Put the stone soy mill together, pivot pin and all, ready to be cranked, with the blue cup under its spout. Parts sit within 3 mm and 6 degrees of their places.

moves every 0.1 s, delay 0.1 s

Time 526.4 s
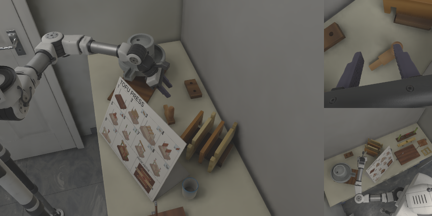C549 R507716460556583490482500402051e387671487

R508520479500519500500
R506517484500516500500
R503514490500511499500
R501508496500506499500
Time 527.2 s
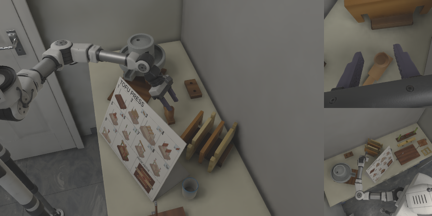C549 R511726450550582473452500412051e394678485

R500509500
R501518499
R501524499
R501524500
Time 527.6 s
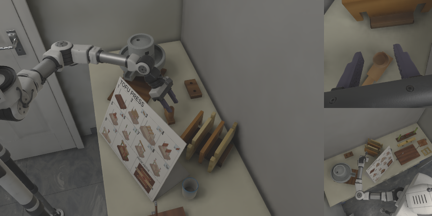C549 R511730450550582473453500412051e394680485

R500520500
R500514500
R500511500
hold
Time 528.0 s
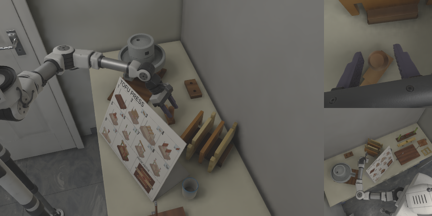C549 R511738449550582473453500412051e394684484

R500502500
hold
R500500500500500500460
R500500500500500500460
R500500500500500500460
hold
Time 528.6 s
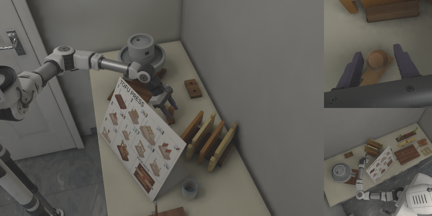C549 R511740449550582473453500412051e394685484

R500500500500500500460
R500500500500500500469
hold
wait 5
R500494500
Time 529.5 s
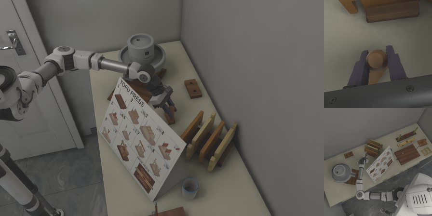C549 R511740449550582473453500412028e394685484

R500486501
R499472503500498500500
R497460507500496500500
R495451513500495500500
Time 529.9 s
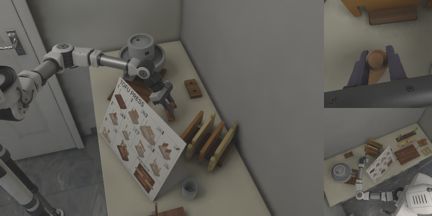C549 R511732450551582474454500411028e394682484

R492449520500495500500
R490450527500495500500
R488453533500495500500
R486457537500495500500
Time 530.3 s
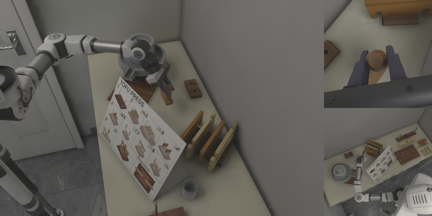C549 R508711459552582478461500408028e389671487

R485460540500495500500
R484463543500495500500
R484466544500495500500
R484473544500495500500
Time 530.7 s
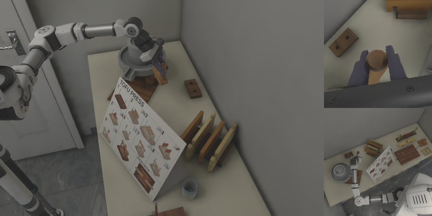C549 R501695476554582482468500405028e382663488

R485482540500496500500
R489494529500497500500
R494502516501498500500
R498505506
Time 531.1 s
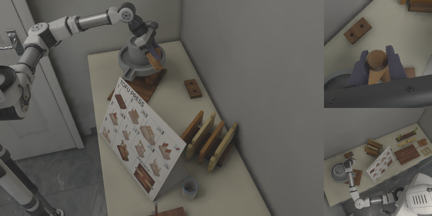C549 R496689490555582484472500404028e377660489

R499502502500499500500
hold
hold
hold
R500500502
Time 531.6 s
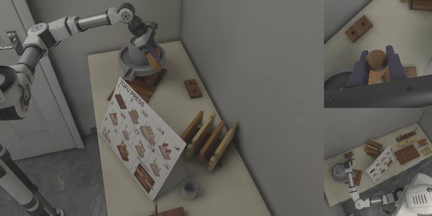C549 R496690491555582485474500404028e376661489

R499500504501499500500
R498500505
R498500505
R498500504
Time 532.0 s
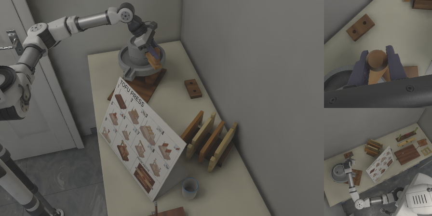C549 R495690493555582486474501403028e376661489

R498500503
hold
hold
hold
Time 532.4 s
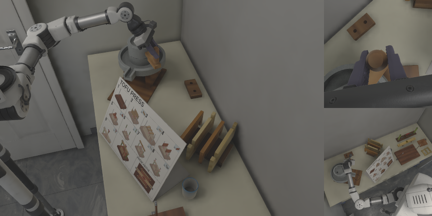C549 R495690494555582486474501403028e376661489

R500500501500497500500
R500500502500493500500
R500500502500487500500
R499500502500484500500e494494500
R499499502499482500500
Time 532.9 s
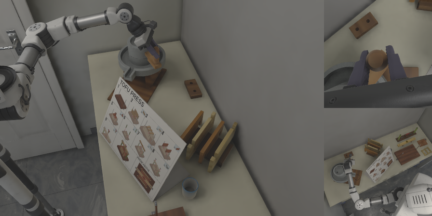C549 R495690494556582491483501401028e374660489

R499500502499482500500
R499500502500482501500
R499500502500482501500
R499499502500481500500
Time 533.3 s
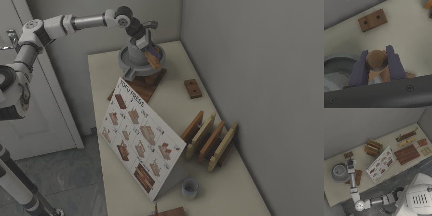C549 R495690495557582507511501401028e373655489

R499500502500481500500
R499500502500482500500
R499499502500483500500
R499500501499486500500
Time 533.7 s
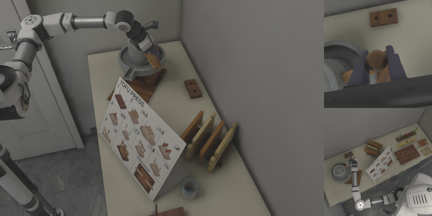C549 R495690496553582521536501407028e374650488

R499501501500489501500
R499504500504494503500
R500506500507498504500
R498502503502499502500
